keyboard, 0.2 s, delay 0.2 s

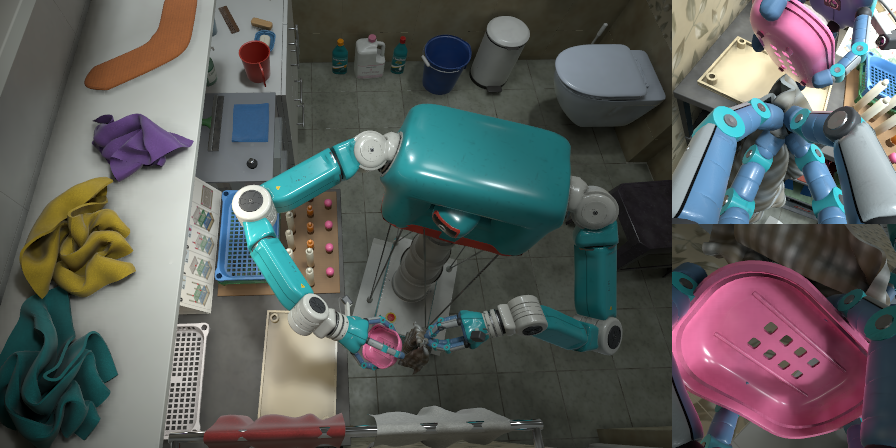R 129 1033 163, 82 53 -23, 42 -81 -40, 115, tips 0 -63 121, 38 0 124, 0 65 121, -41 0 124. L 231 1005 177, -91 38 -16, -41 -83 37, 2, tips 0 8 122, 9 0 122, 0 -8 121, -8 0 122. Base. Camera 1316, 1 91 42, 100 -1 0

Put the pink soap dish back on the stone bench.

R> a11 f6 w3 k1 q3 j2 x15 L> d2 r1 s1 x2
